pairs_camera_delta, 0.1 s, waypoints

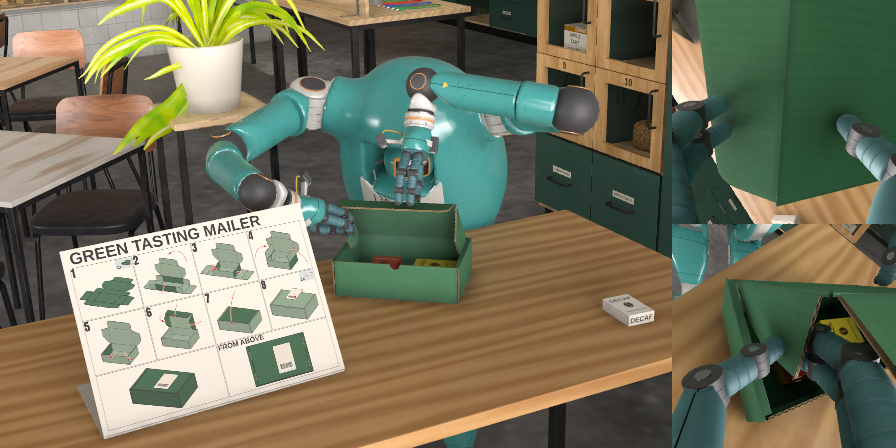R 16 10 2028, 70 29 66, 72 -27 -64, 0, tips 0 -8 144, 12 9 148, -12 9 148. L 145 -44 1975, -13 99 -10, 25 13 96, 85, tips 0 52 145, 12 -51 147, -12 -50 146. Base. Camera 1608, -5 -94 -34

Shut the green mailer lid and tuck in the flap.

R: position x=-3 y=+1 z=+0 rotation rx=-0.7 ry=-0.1 rz=+0.6 grip=+4 thumb thumb_x=+0 thumb_y=-4 thumb_z=+0 index index_x=+0 index_y=+2 index_z=-1 middle middle_x=+0 middle_y=+3 middle_z=-1 | L: position x=+0 y=+0 z=+0 thumb thumb_x=+0 thumb_y=+0 thumb_z=+0 index index_x=+0 index_y=+0 index_z=+0 middle middle_x=+0 middle_y=+0 middle_z=+0 | base forward=+0 left=+0 turn_left=+0.0
